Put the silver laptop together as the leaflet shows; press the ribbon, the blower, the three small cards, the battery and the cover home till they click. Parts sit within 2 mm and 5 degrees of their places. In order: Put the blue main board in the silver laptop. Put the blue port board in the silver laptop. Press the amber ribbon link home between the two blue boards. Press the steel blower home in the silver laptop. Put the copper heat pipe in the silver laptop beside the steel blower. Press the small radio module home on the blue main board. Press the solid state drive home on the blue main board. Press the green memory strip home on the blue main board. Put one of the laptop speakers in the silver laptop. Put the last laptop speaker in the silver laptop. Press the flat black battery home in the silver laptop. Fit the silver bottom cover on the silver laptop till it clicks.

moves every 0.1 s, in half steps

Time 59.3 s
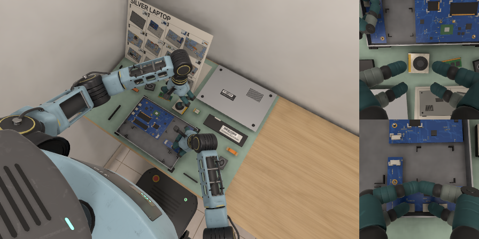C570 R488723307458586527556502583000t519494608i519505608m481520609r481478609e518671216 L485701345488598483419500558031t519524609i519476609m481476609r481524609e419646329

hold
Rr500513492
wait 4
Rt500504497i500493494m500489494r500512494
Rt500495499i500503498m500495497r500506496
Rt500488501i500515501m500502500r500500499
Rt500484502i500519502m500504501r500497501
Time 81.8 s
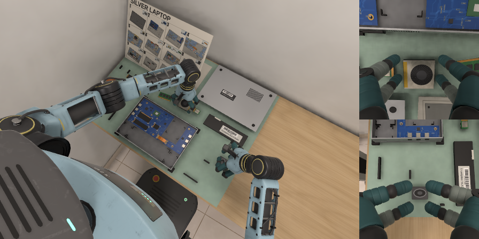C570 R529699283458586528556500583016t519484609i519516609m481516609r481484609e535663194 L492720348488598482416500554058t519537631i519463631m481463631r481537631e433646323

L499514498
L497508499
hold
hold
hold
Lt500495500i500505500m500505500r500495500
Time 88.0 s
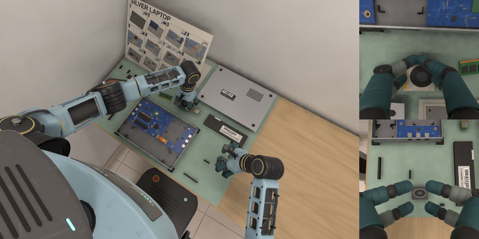C570 R529699284458586528556500583016t519484609i519516609m481516609r481484609e535663194 L492722348488598482416500554000t519502631i519492631m481471630r481529631e434646323

L496460498
L496452498
L497458499
L499468498
hold
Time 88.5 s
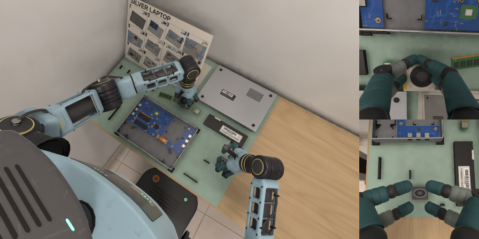C570 R529699283458586528556500583016t519484609i519516609m481516609r481484609e535663194 L492713348489598483416500554000t519502631i519492631m481471630r481529631e430646325

hold
hold
hold
hold
L497498499
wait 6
L496498493500492500500
L495498484500480500500
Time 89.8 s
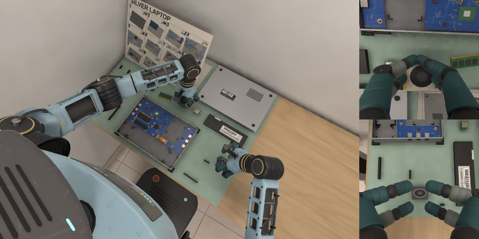C570 R529699283458586528556500583016t519484609i519516609m481516609r481484609e535663194 L492712348488598482415500553000t519502631i519492631m481471630r481529631e430646325

L490498470500460500500
L488500460500444500500
L485500450500432500500
L486500445502424499500e446536483
L485498443500422500500
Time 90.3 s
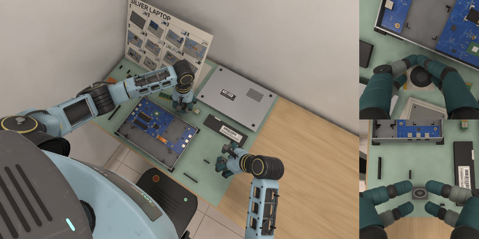C570 R529699283458586528556500583016t519484609i519516609m481516609r481484609e535663194 L490712340496598480401499515000t519502631i519492631m481471630r481529631e421652323

L485498443500420500500
L484500442500420500500
L485500443500420500500
L485500440500420500500
L485502443500422500500
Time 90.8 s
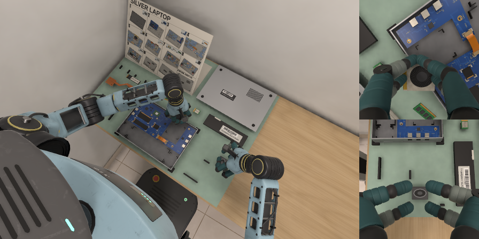C570 R529699283458586528556500583016t519484609i519516609m481516609r481484609e535663194 L488712329507598482408500462000t519502631i519492631m481471630r481529631e410660316

L486512445500424500500
L488522448499428498500
L489528457499442498500
L492526469500460500500
L494518483500480500500
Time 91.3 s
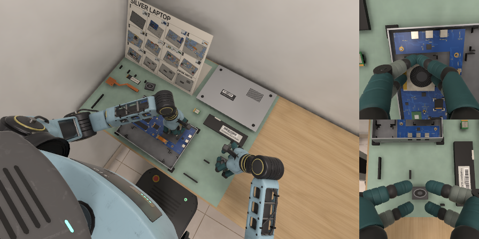C570 R529699283458586528556500583016t519484609i519516609m481516609r481484609e535663194 L486716318516598488441500419000t519502631i519492631m481471630r481529631e403666305

L497510492500492500500
hold
hold
hold
hold
L497498499
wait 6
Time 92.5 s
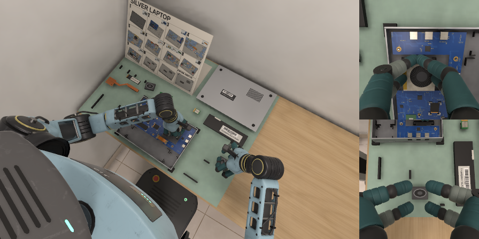C570 R529699283458586528556500583016t519484609i519516609m481516609r481484609e535663194 L485718317516598489444500417000t519502631i519492631m481471630r481529631e402667304

L497498499494500494500
L497498502491500489500
L497500502
L497504499
L499504498
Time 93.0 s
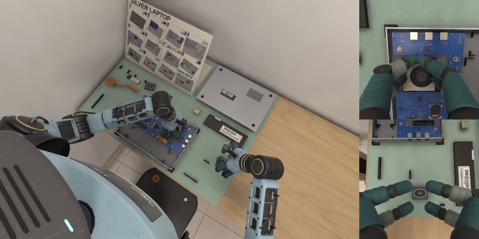C570 R529699283458586528556500583016t519484609i519516609m481516609r481484609e535663194 L485718317521597485444499417000t519502631i519492631m481471630r481529631e400667304

L499504498499500498500
L497502499
L496502500
L496502500502500503500
L499502498506500506500
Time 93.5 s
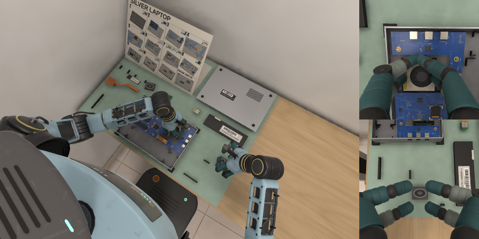C570 R529699283458586528556500583016t519484609i519516609m481516609r481484609e535663194 L485719317520597485444499417000t519502631i519492631m481471630r481529631e400667304

L501504497507500507500
L501504497505500508500
L499506498
L499506498
L499508498
